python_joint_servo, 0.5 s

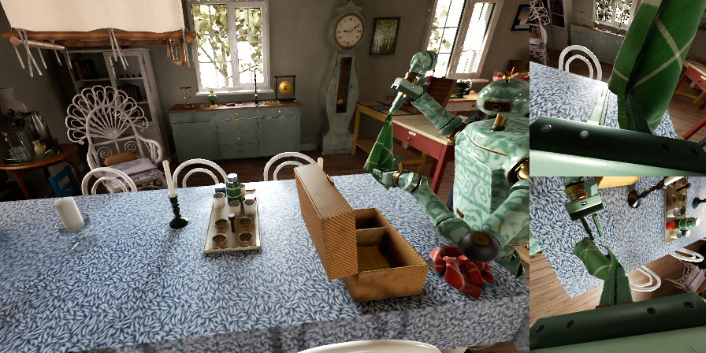R joints 145 28 -75 92 155 -133 14, 496 -104 445, 41 11 -90, 87 25 43, 1. L joints 70 36 -65 121 55 -31 26, 525 -47 178, 39 -90 -17, -92 -40 -1, 28. Torso joints 181. Base. Camera 857 1073 683, 16 -88 -44, -99 -17 -3
right.servo_j([2.525, 0.492, -1.302, 1.612, 2.708, -2.321, 0.241])
right.gripper.move(0.001)
left.servo_j([1.230, 0.634, -1.139, 2.107, 0.961, -0.533, 0.448])
left.gripper.move(0.028)
torso.move(0.181)
base.move(0.000, 0.000, 0.000)

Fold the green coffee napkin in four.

right.gripper.move(0.000)
left.servo_j([1.223, 0.544, -1.145, 2.041, 0.923, -0.554, 0.455])
